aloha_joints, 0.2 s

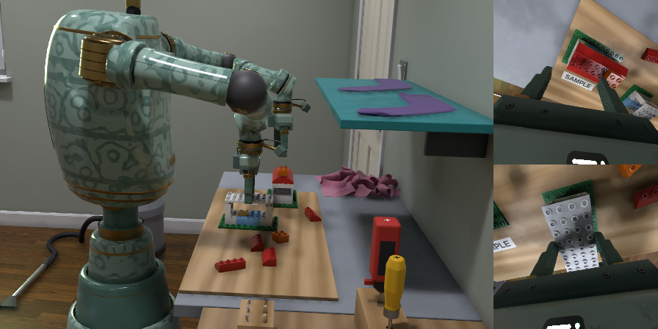R joints 87 11 -111 103 -128 83 -106, 360 -2 92, 0 0 -100, -2 -100 0, 63. L joints 76 55 -83 108 109 -104 99, 439 271 159, 0 1 -100, 24 -97 -1, 78. Torso joints 381. Base. Camera 432 -1426 551, -6 97 -25, 100 6 2
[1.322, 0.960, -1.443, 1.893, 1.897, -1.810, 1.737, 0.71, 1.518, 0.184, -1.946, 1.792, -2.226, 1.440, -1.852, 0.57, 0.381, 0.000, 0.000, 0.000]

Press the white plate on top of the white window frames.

[1.322, 0.960, -1.443, 1.893, 1.897, -1.810, 1.737, 0.71, 1.515, 0.185, -1.948, 1.787, -2.230, 1.436, -1.852, 0.48, 0.381, 0.000, 0.000, 0.000]
